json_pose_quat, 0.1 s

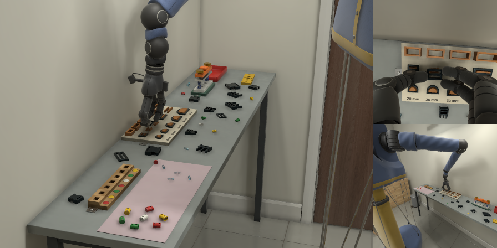R 649 -511 39, 10 -5 -99, -34 -94 1, 27, tips 0 -26 159, 15 24 160, -15 24 160. Base. Camera 647 1338 722, -6 -93 -35, -100 6 1
{"arm": {"position": [0.649, -0.511, 0.039], "rotation": [0.016, 0.984, -0.171, 0.054], "gripper": 0.027, "thumb": [0.000, -0.026, 0.159], "index": [0.015, 0.024, 0.160], "middle": [-0.015, 0.024, 0.160]}, "base": [0.000, 0.000, 0.000]}

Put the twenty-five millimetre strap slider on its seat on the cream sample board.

{"arm": {"position": [0.649, -0.511, 0.035], "rotation": [0.016, 0.983, -0.171, 0.056], "gripper": 0.012, "thumb": [0.000, -0.020, 0.156], "index": [0.015, 0.019, 0.158], "middle": [-0.015, 0.019, 0.159]}}
